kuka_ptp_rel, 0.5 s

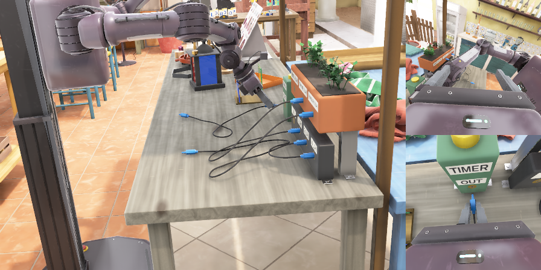R joints 92 15 -108 77 -63 -28 -18, 650 -71 858, 56 -12 -82, -20 -98 0, 13. L joints 69 62 -39 110 -49 49 -91, 450 80 1235, -6 -98 -19, -98 2 18, 110. Torso joints 679. Base. Camera 150 -1510 1342, 17 92 -36, 97 -21 -8

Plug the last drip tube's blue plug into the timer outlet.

R: PTP_REL {A1 -0.08, A2 -0.32, A3 -0.16, A4 -2.45, A5 1.14, A6 1.18, A7 -2.29}
R: GRIP(0.0)
L: PTP_REL {A1 0.03, A2 -0.03, A3 -0.05, A4 -0.08, A5 -0.03, A6 0.01, A7 -0.05}
